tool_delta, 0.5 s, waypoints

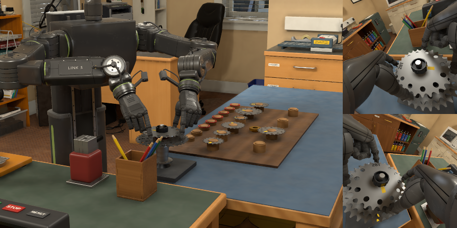R -73 439 1432, 26 96 9, 34 -1 -94, 48, tips 11 -2 105, 11 81 105, 5 37 56, -8 34 51, -18 34 46. L 15 439 1457, -31 95 -9, -25 1 97, 49, tips 10 3 105, 11 -81 106, 5 -37 56, -8 -35 50, -18 -34 46. Base. Camera 557, 0 26 97, 100 1 0

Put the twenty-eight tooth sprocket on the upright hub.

R499500504500501500485t502503501i501497500m500500500r500500501l501500500 L498500505500500500485t503495501i500503500m500500500r500500500l500500500 B500500500
